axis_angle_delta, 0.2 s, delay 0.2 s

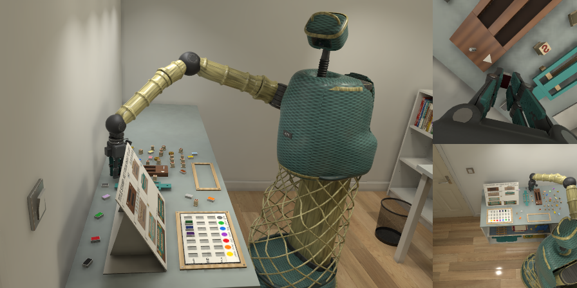R 938 -269 41, 0 0 -100, -17 99 0, 18. Base. Camera 1333 1163 799, -50 -78 -37, -86 50 9

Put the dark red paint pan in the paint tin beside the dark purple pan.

position: -0.3 0.2 7.8; rotation: 0.04 -0.02 -1.00 1.8; gripper: 0.0
base: 0.0 0.0 0.0
